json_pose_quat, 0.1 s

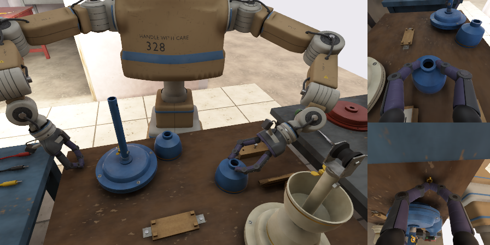R 418 -312 737, -4 34 -94, -99 -12 -1, 0, tips 0 -5 145, 0 7 146. L 481 182 801, 18 -85 -50, -98 -21 0, 28, tips 0 21 145, 0 -23 146. Base. Camera 889 9 1263, -79 3 -61, 4 100 1
{"right": {"position": [0.418, -0.312, 0.737], "rotation": [0.118, -0.737, 0.653, 0.129], "gripper": 0.000, "thumb": [0.000, -0.005, 0.145], "index": [0.000, 0.007, 0.146]}, "left": {"position": [0.481, 0.182, 0.801], "rotation": [0.315, 0.675, -0.542, 0.388], "gripper": 0.028, "thumb": [0.000, 0.021, 0.145], "index": [0.000, -0.023, 0.146]}, "base": [0.000, 0.000, 0.000]}

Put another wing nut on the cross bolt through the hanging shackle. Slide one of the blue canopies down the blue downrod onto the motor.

{"right": {"position": [0.419, -0.312, 0.738], "thumb": [0.000, 0.004, 0.141], "index": [0.000, -0.010, 0.138]}, "left": {"position": [0.481, 0.182, 0.802], "gripper": 0.013, "thumb": [0.000, -0.002, 0.136], "index": [0.000, 0.011, 0.130]}}
